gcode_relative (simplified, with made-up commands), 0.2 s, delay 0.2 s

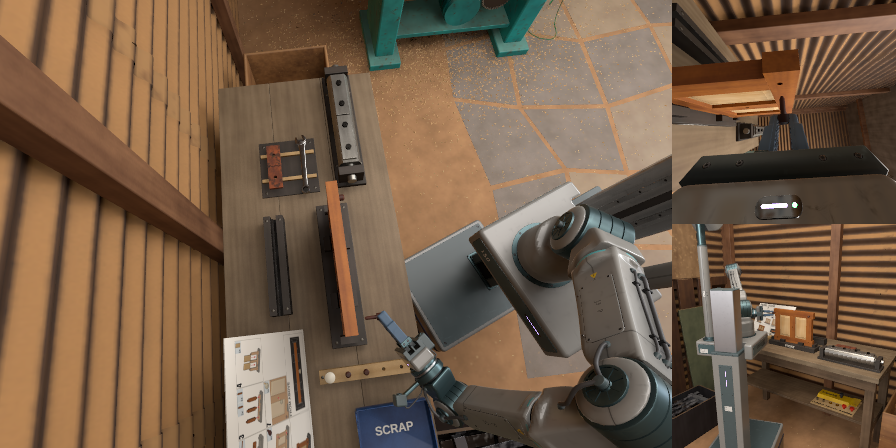R 500 -62 270, 20 -98 1, 0 1 100, 15. Base. Camera 602 -89 1072, -14 -26 -96, -88 48 0

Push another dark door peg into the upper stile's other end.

G91 G1 X5.3 Y-2.0 Z-0.1 A-0.2 B0.3 C0.3 S13.7
